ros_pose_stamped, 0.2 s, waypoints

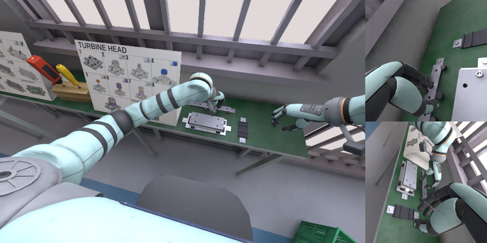R 400 -218 942, 0 0 -100, 50 86 0, 14, tips 13 27 105, 20 53 105, 6 53 105. L 512 -21 823, -1 0 -100, -76 64 1, 20, tips 12 -23 105, 20 -56 105, 5 -56 105. Base. Head 14 52. Camera 144 17 1323, 47 15 -87, 24 -97 -4
right_pose: {position: {x: 0.3996, y: -0.2183, z: 0.9422}, orientation: {x: 0.261, y: 0.965, z: 0.001, w: 0.002}}
right_gripper: {position: 0.0135}
right_thumb: {thumb_x: 0.0127, thumb_y: 0.0265, thumb_z: 0.1046}
right_index: {index_x: 0.0203, index_y: 0.0527, index_z: 0.1054}
right_middle: {middle_x: 0.0058, middle_y: 0.0526, middle_z: 0.1049}
left_pose: {position: {x: 0.5120, y: -0.0207, z: 0.8231}, orientation: {x: 0.422, y: -0.907, z: -0.003, w: 0.003}}
left_gripper: {position: 0.0203}
left_thumb: {thumb_x: 0.0122, thumb_y: -0.0229, thumb_z: 0.1046}
left_index: {index_x: 0.0196, index_y: -0.0560, index_z: 0.1053}
left_middle: {middle_x: 0.0051, middle_y: -0.0558, middle_z: 0.1052}
base: {forward: 0.0000, left: 0.0000, turn_left: 0.000}
head: {pan: 0.245, tilt: 0.908}

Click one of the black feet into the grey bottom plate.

right_pose: {position: {x: 0.3997, y: -0.2182, z: 0.9422}, orientation: {x: 0.261, y: 0.965, z: 0.001, w: 0.002}}
right_gripper: {position: 0.0137}
right_thumb: {thumb_x: 0.0125, thumb_y: 0.0264, thumb_z: 0.1046}
right_index: {index_x: 0.0203, index_y: 0.0528, index_z: 0.1054}
right_middle: {middle_x: 0.0057, middle_y: 0.0527, middle_z: 0.1048}
left_pose: {position: {x: 0.5140, y: -0.0202, z: 0.8211}, orientation: {x: 0.422, y: -0.907, z: -0.001, w: 0.001}}
left_gripper: {position: 0.0207}
left_thumb: {thumb_x: 0.0122, thumb_y: -0.0226, thumb_z: 0.1047}
left_index: {index_x: 0.0196, index_y: -0.0561, index_z: 0.1054}
left_middle: {middle_x: 0.0051, middle_y: -0.0559, middle_z: 0.1052}
base: {forward: 0.0001, left: -0.0008, turn_left: 0.000}
